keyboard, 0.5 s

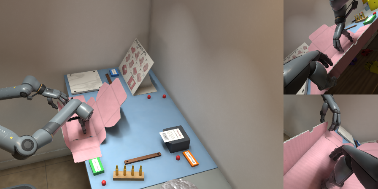R -290 1181 1243, 2 100 1, -26 -1 97, 78, tips 15 -1 124, 28 94 125, 6 93 124, -17 96 121. L -448 1145 1366, 28 96 1, -96 28 -2, 41, tips 17 -26 122, 27 -81 125, 6 -85 124, -16 -85 121. Base. Camera 2059, 2 60 80, 100 -4 0

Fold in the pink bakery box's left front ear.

R> z2 thumb 1 -2 0 index 0 3 -1 middle 0 0 1 L> a9 f5 w12 q1 j3 z11 thumb 0 -2 0 index -1 6 -1 middle 0 5 -1 ring 0 3 0
